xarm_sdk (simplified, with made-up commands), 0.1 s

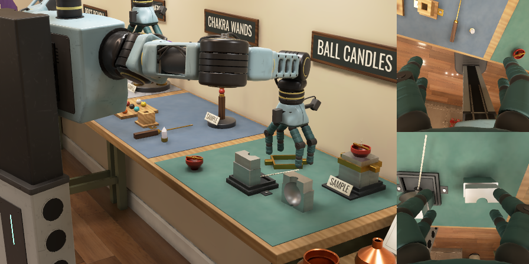R 338 -464 121, 1 0 -100, -21 -98 0, 87, tips 19 -51 131, 19 52 131, -19 52 131, -19 -52 131. L 385 109 295, 0 0 -100, 0 -100 0, 112, tips 19 66 131, 19 -66 131, -19 -66 131, -19 66 131. Camera -776 -1222 643, 68 65 -33, 69 -73 -1
right.set_servo_cartesian([337.8, -463.7, 121.5, 180.0, -0.4, -12.4])
right.set_gripper_position(661)
right.move_thumb(18.6, -51.4, 131.1)
right.move_index(18.6, 51.6, 131.2)
right.move_middle(-18.6, 51.9, 131.3)
right.move_ring(-18.6, -51.8, 131.2)
left.set_servo_cartesian([384.8, 108.6, 295.2, -179.8, 0.1, 0.0])
left.set_gripper_position(850)
left.move_thumb(18.6, 66.1, 131.0)
left.move_index(18.6, -66.1, 131.1)
left.move_middle(-18.6, -66.1, 131.0)
left.move_ring(-18.6, 66.1, 131.0)

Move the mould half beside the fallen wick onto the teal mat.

right.set_servo_cartesian([324.3, -403.8, 129.6, 180.0, -0.3, -13.9])
right.set_gripper_position(662)
right.move_index(18.6, 51.6, 131.1)
right.move_middle(-18.6, 52.3, 131.2)
right.move_ring(-18.6, -52.1, 131.4)
left.set_servo_cartesian([384.8, 108.7, 295.2, -179.9, 0.1, 0.0])
